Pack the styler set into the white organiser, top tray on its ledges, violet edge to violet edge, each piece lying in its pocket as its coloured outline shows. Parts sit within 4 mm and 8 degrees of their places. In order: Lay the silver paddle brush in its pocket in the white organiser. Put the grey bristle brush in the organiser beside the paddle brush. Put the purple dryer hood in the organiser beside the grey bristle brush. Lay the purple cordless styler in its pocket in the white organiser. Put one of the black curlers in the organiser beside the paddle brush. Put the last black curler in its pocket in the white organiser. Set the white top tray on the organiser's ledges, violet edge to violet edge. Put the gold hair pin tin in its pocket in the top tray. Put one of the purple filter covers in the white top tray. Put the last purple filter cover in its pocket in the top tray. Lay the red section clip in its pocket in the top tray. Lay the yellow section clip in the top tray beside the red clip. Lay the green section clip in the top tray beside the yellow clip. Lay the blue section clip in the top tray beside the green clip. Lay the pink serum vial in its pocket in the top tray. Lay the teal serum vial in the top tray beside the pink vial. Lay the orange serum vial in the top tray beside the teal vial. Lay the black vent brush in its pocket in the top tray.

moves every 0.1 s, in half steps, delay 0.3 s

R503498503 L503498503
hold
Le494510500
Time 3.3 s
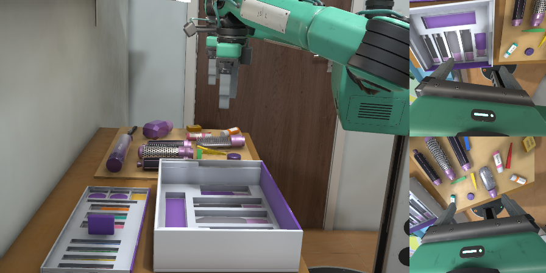C516 R509554589500600501519499598110e536514676 L515551500500600500519500598110e572515429

Le492518500
hold
Le492516500
hold
Le494512500
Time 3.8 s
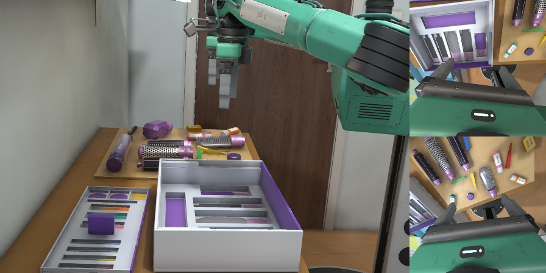C516 R509554589500600501519499598110e536514676 L515551500500600500519500598110e572517429

Le494512500
Le490518502
hold
Le493510502
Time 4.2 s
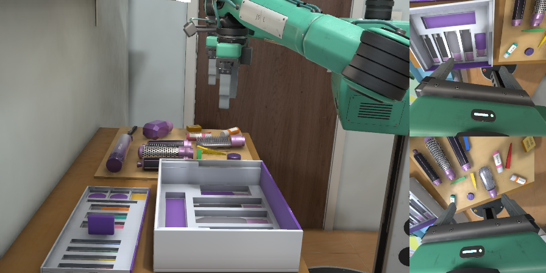C516 R509554589500600501519499598110e536514676 L515551500500600500519500598110e571520429

hold
Le494512500
hold
hold
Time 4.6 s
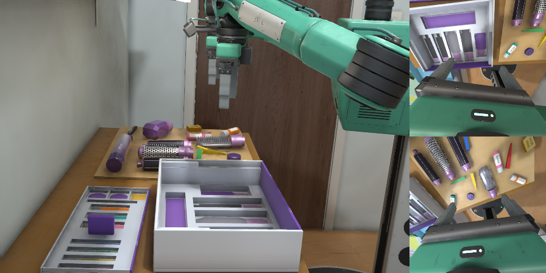C516 R509554589500600501519499598110e536514676 L515551500500600500519500598110e569523430

hold
hold
R510498524 L505508524500498500466
R518498551 L504522551500496500500
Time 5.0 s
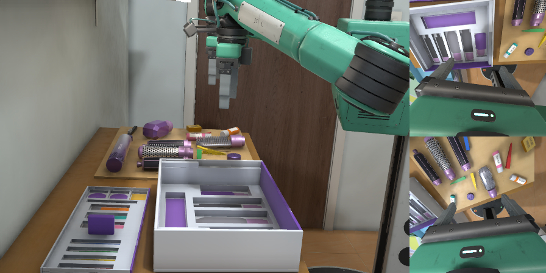C516 R509554589500600501519499598110e536514676 L515551500500600500519500598110e569524430

R527500584 L506536583499494501500
R536500607 L508548605500492500500
R542498621 L509556617500490500500
R543498622 L509556620500488500500
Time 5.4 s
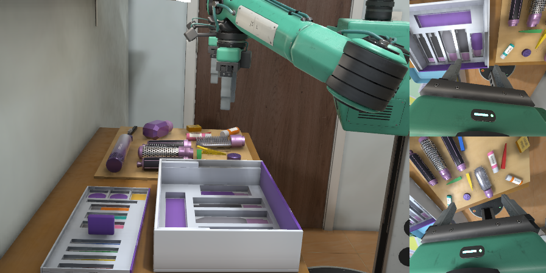C516 R511554596499600501519499598110e538514681 L515555507500600500517500599076e565523431

R542498624e577508605 L509556620501490501500
R542498624 L508558619501490501500
R542498624 L508558619501490501500
R543498625 L508558621501490501500
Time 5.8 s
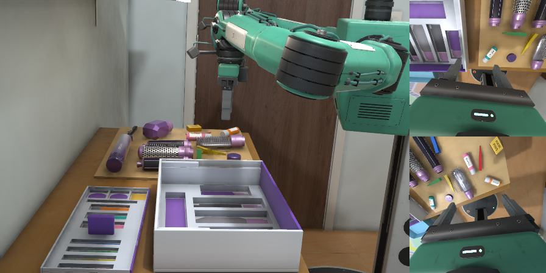C516 R520555622499600500519500598110e550517704 L517567533500600499509501600076e546522443

R540498619 L508556619501490501500e419516613
R537498608e599508562 L508552607500490500500e431516606
R530498584 L506538581500492500500e453518580
R521498553501500501500 L502524552501496501500e473514554
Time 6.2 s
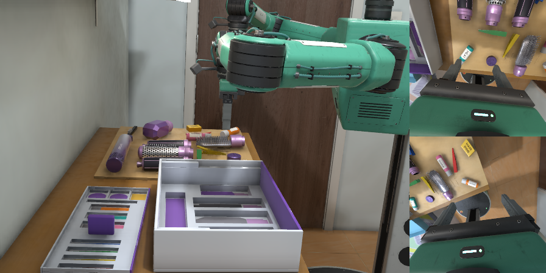C516 R529554649500600500519500598110e571520725 L518580559500600499502501600076e525525463

R510498524 L502512524
L500504506
hold
hold
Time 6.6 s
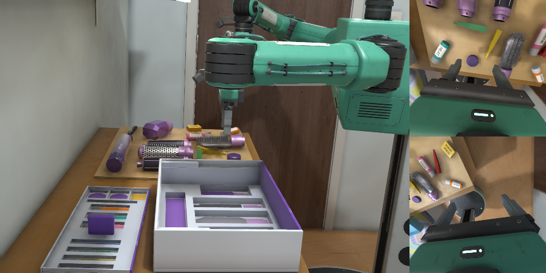C516 R535555666499600500519500598110e589522736 L519588575500600499497501600076e514527482

hold
hold
R503498497
R503496497 L503496497
R503496497
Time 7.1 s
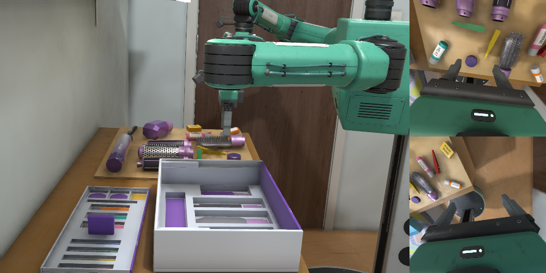C516 R534554666499600500519500598110e590522737 L519589575500600500497500600076e514528483

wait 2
B500499500
B503492503
B507478507
B511463511
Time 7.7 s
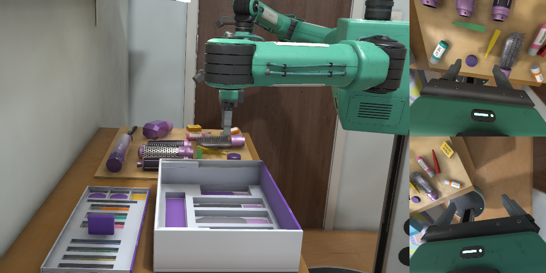C516 R535554666499600500519500598110e590522737 L519588575500600500497500600076e514528483

B514454514
B516450515
B516452515
B513460513
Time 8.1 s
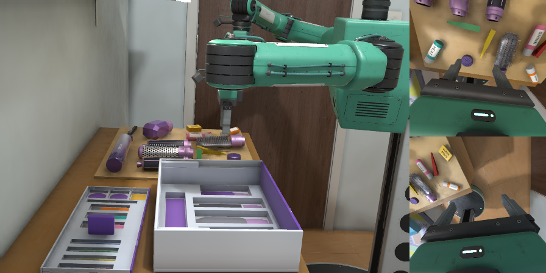C516 R532554671499600501517499598110e586522745 L518588581500600500495500600076e515528490

B509474509
B504488504
hold
hold
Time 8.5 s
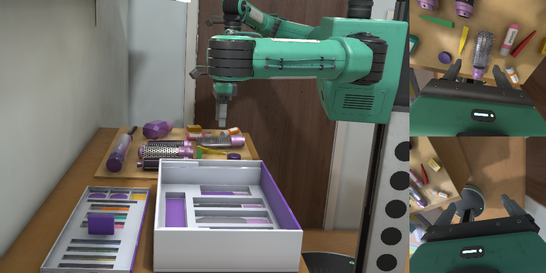C516 R525555690499600500513500599110e576522764 L515588599500600499491501600076e516528506

hold
hold
hold
hold
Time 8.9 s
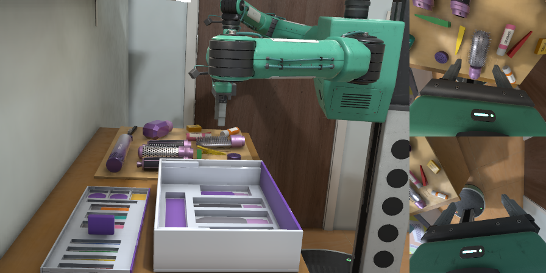C516 R524554691499600501512500599110e574522766 L515588600500600500490500599076e517528507

hold
hold
hold
hold
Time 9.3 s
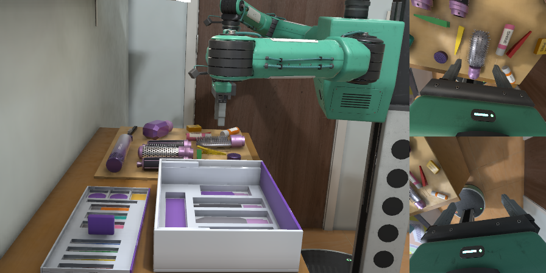C516 R524554692499600500512500599110e574522766 L515588601500600499490501600076e516528508

L507520498
L513544496501502499500
L511560494
L506564497
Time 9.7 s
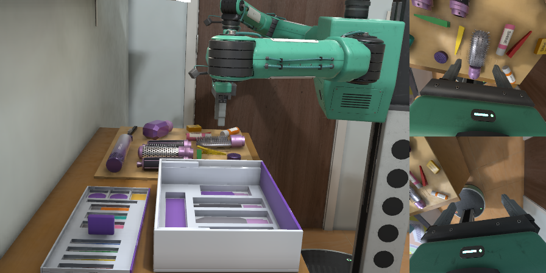C516 R524554692499600500512500599110e574522766 L515589600500600500490500599076e516528508

L503554500
L503538500
L501518499
hold
